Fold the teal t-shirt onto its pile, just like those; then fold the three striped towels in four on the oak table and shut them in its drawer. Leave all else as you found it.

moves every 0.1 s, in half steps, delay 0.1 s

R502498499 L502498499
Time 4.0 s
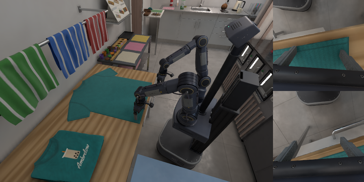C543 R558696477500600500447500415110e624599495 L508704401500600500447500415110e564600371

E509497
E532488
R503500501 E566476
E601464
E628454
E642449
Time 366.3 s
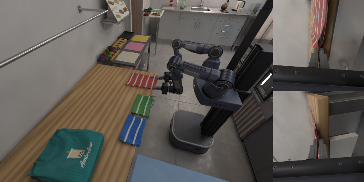C543 R554706516401516505515599495003e602631554 L542705478405516528515599495003e571623453

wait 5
R504500499
hold
L503500497
hold
R503498497
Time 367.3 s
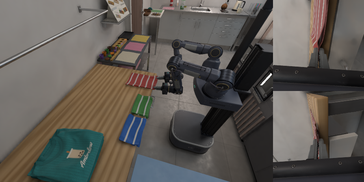C543 R554706516401516505515599495003e602631554 L543705478405516528515599495003e571623453

hold
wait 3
R500498500
hold
hold
hold
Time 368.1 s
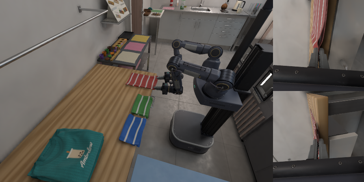C543 R554706516401516505515599495003e602631554 L543705478405516528515599495003e571623453

R498488500e504492507 L498488498
R496478501 L496478499
R493470504 L492468502
R490464502 L490464502
R490458502 L490458500
R490454500 L492456500
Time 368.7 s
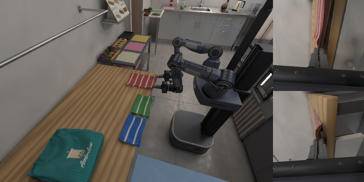C543 R553700517401516505515599495003e603626556 L541700478405516528515599495003e571618451

R492450500 L492450500
R493448497500500502500e509454504 L493446497500500502500
R495444495e514456507 L494444493
R496440493503500503500 L496442493501500504500
R498436492503500503500 L496438491
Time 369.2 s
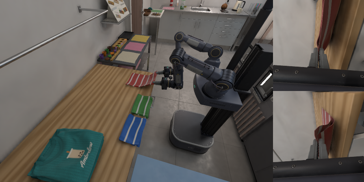C543 R551690517401515505515599495003e605614557 L539689478405516529515599495003e572605448

R496434491501500506500 L495434489501500504500
R495434489 L495434487501500504500e519438477
R497434488501500504500 L497434488503500503500
R497432488501500504500 L497434488503500503500
R499434488501500504500 L497434488501500506500
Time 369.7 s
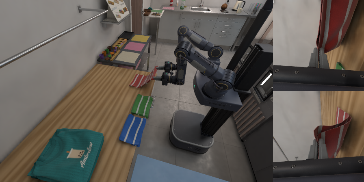C543 R549672514401512505512599496003e609600555 L537672475405513529512599496003e577590442

R499436488503500505500e522452497 L499434488501500506500
R503436487503500505500e524456497 L503436487501500506500
R507436486501500506500e523456495 L509436484501500506500
R512436483501500506500e524456488 L512438481501500506500
R516440480501500506500e522460487 L516440480503500505500
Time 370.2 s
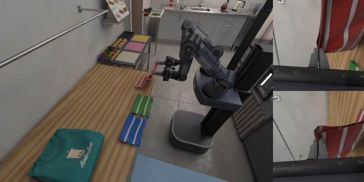C543 R549657512401509505509600498003e615588554 L537657473405509529508600497003e584576434

R518446479501500506500e520466487 L518446479503500505500
R518454481501500506500e516472488 L518454481501500506500
R521460483503500505500e514476489 L521460483501498506500
R523468484e512480491 L523470482
R525474484 L525474484
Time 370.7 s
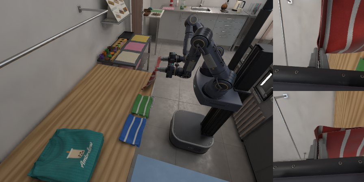C543 R553644507400504505504600498003e620579551 L541644468405505529504600498003e591567427

R526480486 L526480486
R524486488 L522486489
L515492493
R506496499
R502498500
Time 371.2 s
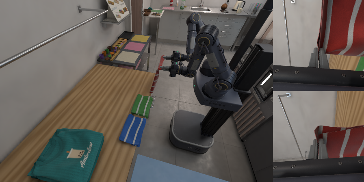C543 R559639504400503505503600499003e623575549 L547639465404504529503600499003e595563424

hold
hold
R510508498500500498500 L509506496500500498500
R516516496497500497500 L515516493499500496500
R516524496497500497500 L515524493499500496500
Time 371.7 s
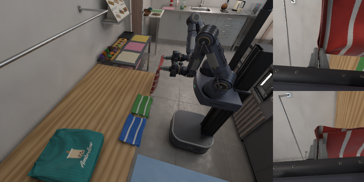C543 R560639504400504505504600499003e622575549 L548639465404504529504600499003e595563424

R508526498499502496500 L507528496499500496500
R498530500 L498530498
R489530505 L488530503
R479522509e486524511 L479522507
R474510510 L473510508
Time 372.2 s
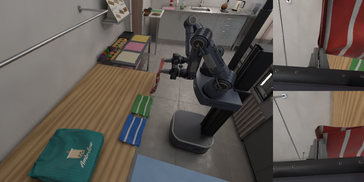C543 R560646504400507505507600498003e617581548 L548647464405507529507600498003e590568428

R468504511 L467504510
R462502515 L461502511
R457502516 L456502514
R455504517 L456504514
R455508517 L456508514500500498500
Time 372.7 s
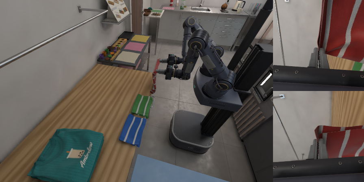C543 R551649507400507505507600498003e617582550 L539649467405507529506600498003e588570428

R457512516500500498500e496514511 L456512514
R458518516 L456516514
R458520516500500498500 L458520514500500498500
R458524516500500498500 L458524514
R460526515499500496500 L460526511497500497500e485520514
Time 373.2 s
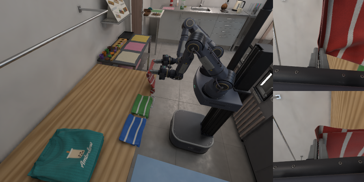C543 R539653510400508505508600498003e615586551 L527652471405508529508600498003e584574428

R460530515499500496500 L461530511497500497500e485522516
R464532514499500496500 L466530512499500494500
R464536514499500494500 L466536512499500494500
R466536514497500495500 L466536512499500494500
R466538514497500495500 L467538510499500494500
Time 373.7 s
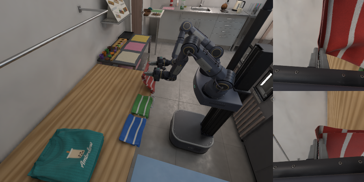C543 R529661513401511505511599497003e611592552 L517660474405512529511599496003e580580431

R468538513499500494500e485534506 L467538510499500494500
R468538511499500494500 L467538510
R468536513499500494500 L467536510499500496500
R468534511499500494500 L469534509499500494500
R468530511499500494500 L469532509496500493500
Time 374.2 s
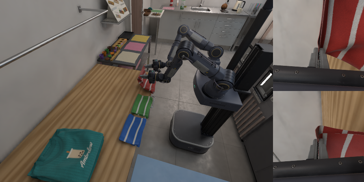C543 R519671516401516504516599495003e607600552 L508670477406516529515599495003e575588433

R470528511499502494500 L471532509496500493500
R470528511499500494500 L471530509499500494500
R472528511497500495500 L471528509499500494500
R474526512497500495500 L473526508499500494500
R474524512e492526500 L475524508
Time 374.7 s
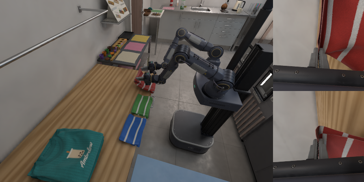C543 R511679518402521504521598494003e604606550 L500679479407522529521598494003e572594435

R476522510499500496500e491526498 L477522507499500496500
R477520509499500494500e493520497 L479520507499498494500
R479516509e493518495 L481518504
R481514508499502496500e493518495 L482518504497500497500
R483514506499502496500 L484516504
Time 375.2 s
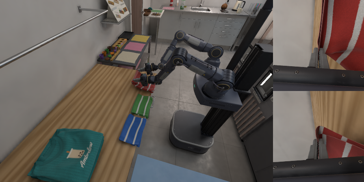C543 R505685520403525504525597493003e602611550 L494684481407526528525597493003e570600436

R491508504 L490508502500500498500
hold
hold
hold
hold
R498498500 L498498498
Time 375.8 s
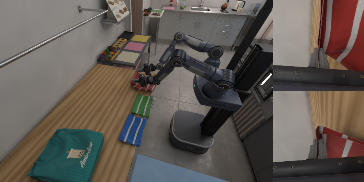C543 R502687521404527504526596492003e601613549 L491687482408527528526596492003e569602437

R495498503 L492498502
R491500504 L486500503
R489500505 L484500504
R491500504 L486500503
R493500504 L490500502
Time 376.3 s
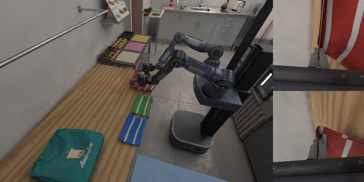C543 R499687522404527504526596492003e601614549 L488687483408527528526596492003e569603437

L496500501
hold
hold
R513494495 L511494495500500498500
R523492493500500498500 L521492491
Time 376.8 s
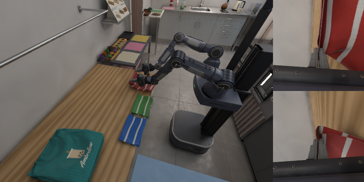C543 R498687522404527504526596492003e601614548 L487688483408527528526596492003e569604437

R534490488499500496500 L530490487499500496500
R538490485499500496500 L533490484497500497500
R543492484499500496500 L539490483497500497500e510472500
R547494483499500494500 L545492481499498496500
R551494482499500494500e512478509 L549494481499498494500
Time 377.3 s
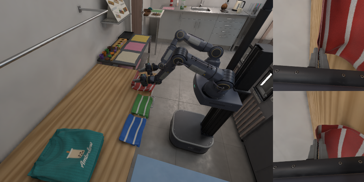C543 R508686519405529504529595491003e602609549 L495686480409531528529595491003e570598436

R553496480499500494500 L548496479499500494500
R556502477496500493500 L552500478496500493500
R554504477496500493500 L552502476496500493500
R555508479496502491500 L552506478496500491500
R553512480498502490500 L548508479498500490500
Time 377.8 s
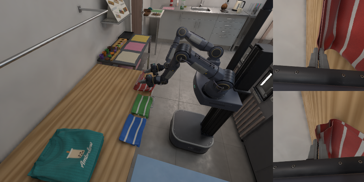C543 R521686514407535503535593489003e605603550 L508686475411537528535593489003e573592434

R551518480498500490500e502496502 L548512479498498490500
R549520481498500490500e501504504 L547514479496498491500
R543522484496500493500 L543516482496500493500
R538520485498500492500 L537514483496500493500
R532520489499500494500 L532514487
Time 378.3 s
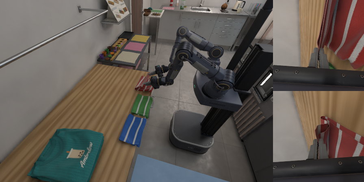C543 R533691510410543502542590487003e605602550 L520689471414544527542590487003e574589432

R526514490499500494500 L524510488499498494500
R517510494 L515506493
hold
hold
hold
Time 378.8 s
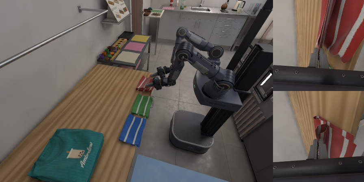C543 R538694508411546501545588486003e605603550 L524691470416547526545588487003e574589432

R508502498 L505506497
R513506495 L513512493
R518512490500502498500 L518520488500500498500
R522516489499502496500 L518524488499500496500
R526520486499500496500 L518528488499500496500
R524520488499500496500 L518530490497500497500e492522512
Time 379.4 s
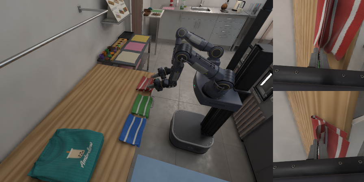C543 R541696506412547502546588486003e604605549 L527695468416548526546588486003e573591432

R522520489 L514530491
R520520489e492524500 L511530493
R516518490e495524505 L509526494
R513516493e494520501 L507522496
L505512497
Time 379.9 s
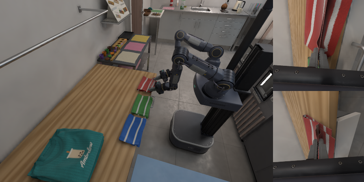C543 R546702504412548502548587485003e602610548 L530702466417550525547587485003e570597434

R504502499
R504500499 L505502497
R504500499 L509502496
R506498499 L515502494
R506500499 L519502494
